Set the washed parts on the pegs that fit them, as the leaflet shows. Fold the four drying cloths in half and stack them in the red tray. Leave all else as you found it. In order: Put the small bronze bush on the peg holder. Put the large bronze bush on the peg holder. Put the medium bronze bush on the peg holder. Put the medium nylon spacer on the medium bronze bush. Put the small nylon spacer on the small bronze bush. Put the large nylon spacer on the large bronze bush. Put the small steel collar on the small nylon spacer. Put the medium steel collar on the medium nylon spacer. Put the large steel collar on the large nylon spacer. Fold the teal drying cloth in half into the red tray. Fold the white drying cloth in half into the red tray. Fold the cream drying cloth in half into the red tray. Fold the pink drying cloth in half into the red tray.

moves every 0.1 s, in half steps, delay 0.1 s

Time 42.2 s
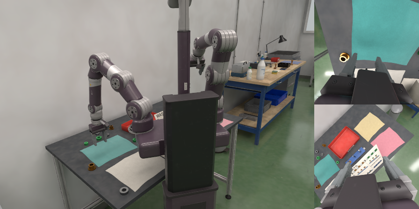C520 R551578584490585552598500519094e570521486 L404667534499600501576500565055e423544523

L472510411498466502500
L480512416498464502500
L486516427500466500500
L490528444500476500500
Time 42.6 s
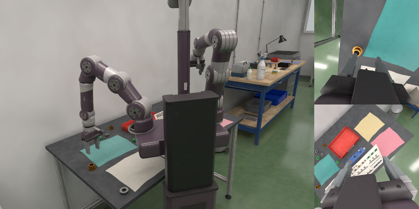C520 R551578584490585552598500519094e570521486 L398670517499600500558500581055e416545511

L494538461498488502500
L499536480498496502500
L501526494
L500512500
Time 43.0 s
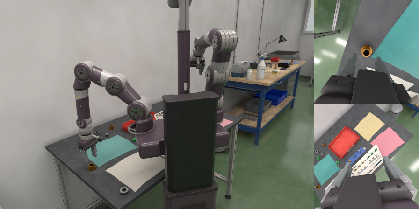C520 R551578584490585552598500519094e570521486 L397677508499600500549501587055e410551505

hold
hold
hold
hold
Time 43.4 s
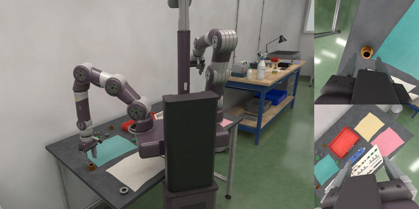C520 R551578584490585552598500519094e570521486 L397678508499600500549501587055e410553505

L502498502
hold
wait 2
L502502500
L502506500
